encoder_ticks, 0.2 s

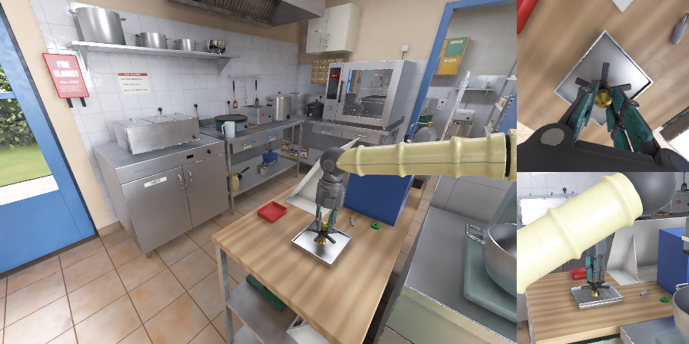R joints 123 32 57 102 -65 -72 -116, 741 -97 92, 0 0 -100, -11 -99 0, 24. Torso joints 531. Base. Camera 141 17 553, 89 18 -42, 19 -98 0
3451,2408,2697,3204,1313,1223,728,24,531,0,0,2048

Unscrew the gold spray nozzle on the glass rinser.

3435,2419,2722,3206,1297,1208,535,16,530,0,0,2048
